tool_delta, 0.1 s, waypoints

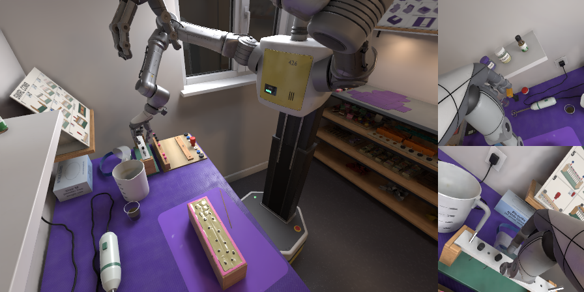R -371 544 815, -5 100 -3, -89 -5 -45, 9, tips 16 33 135, 16 69 136, 7 47 76, -11 43 70. L -150 82 492, 0 100 0, 75 0 67, 104, tips 9 10 133, 25 -112 135, 6 -113 135, -11 -113 131. Base. Camera 687, -1 58 82, 100 1 0

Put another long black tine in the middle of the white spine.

R435424523501500500501t500500500i500500500m500500503r500500501 L501501499500500500500 B500500500
